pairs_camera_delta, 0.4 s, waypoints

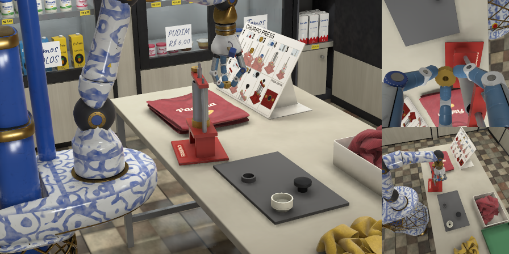R 107 -135 1891, 4 92 38, -93 -10 35, 26, tips 0 -21 146, 19 10 146, -18 11 146. Camera 851, -4 -93 -37

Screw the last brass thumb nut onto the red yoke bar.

position x=-46 y=-37 z=+3 rotation rx=-0.9 ry=-16.6 rz=-6.6 grip=-15 thumb thumb_x=+0 thumb_y=+12 thumb_z=-6 index index_x=-18 index_y=-10 index_z=-9 middle middle_x=+18 middle_y=-8 middle_z=-9
